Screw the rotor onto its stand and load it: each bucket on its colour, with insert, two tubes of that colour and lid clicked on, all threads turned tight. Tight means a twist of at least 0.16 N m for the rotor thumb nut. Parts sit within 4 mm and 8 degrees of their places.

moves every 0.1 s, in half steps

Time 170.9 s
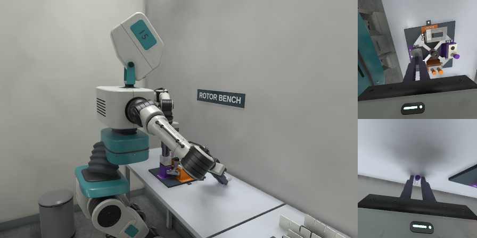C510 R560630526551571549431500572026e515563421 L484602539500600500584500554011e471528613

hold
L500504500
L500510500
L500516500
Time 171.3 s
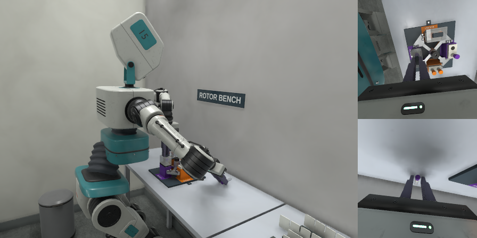C510 R560630526551571549431500572026e515563421 L484602539500600500584500554011e471528613

L500524500
L500530500
L500532500
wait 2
L499520502
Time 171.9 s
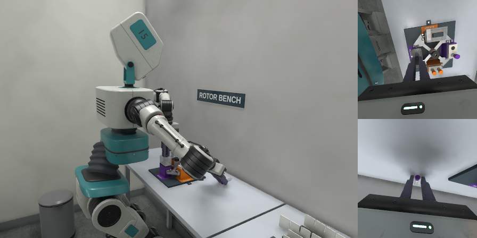C510 R560630526551571549431500572026e515563421 L484602539500600501584500554011e471529613

L499508502
L500498500
L500490500
L500486500
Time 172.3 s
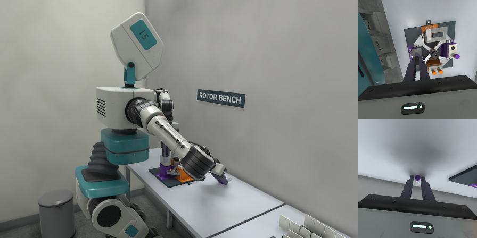C510 R560630526551571549431500572026e515563421 L484601539500600500584500554011e471528613

hold
hold
hold
L500504500
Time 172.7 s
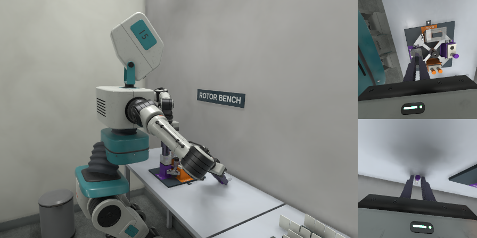C510 R560630526551571549431500572026e515563421 L484601539500600500584500554011e471528613

L500508500
L500508500
L500506500
hold
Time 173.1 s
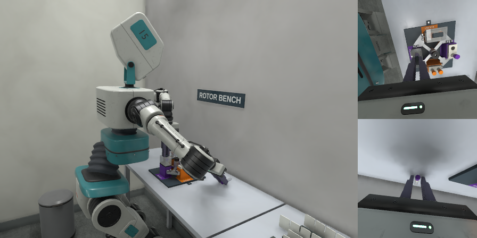C510 R560630526551571549431500572026e515563421 L484602539500600500584500554011e471529613

L500500500
hold
hold
hold
